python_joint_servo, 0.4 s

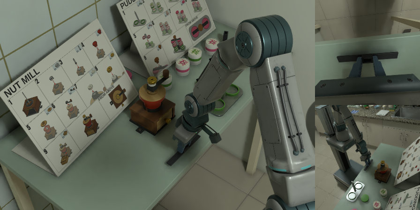R joints 25 36 11 123 -7 11 -19, 506 -108 35, 21 3 -98, -15 99 0, 27. Torso joints 545. Camera -113 550 1095, 54 -47 -70, -67 -74 -1
arm.servo_j([0.442, 0.626, 0.193, 2.140, -0.122, 0.197, -0.332])
arm.gripper.move(0.027)
torso.move(0.545)

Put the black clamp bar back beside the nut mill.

arm.servo_j([0.440, 0.716, 0.172, 1.900, -0.100, 0.342, -0.304])
arm.gripper.move(0.024)
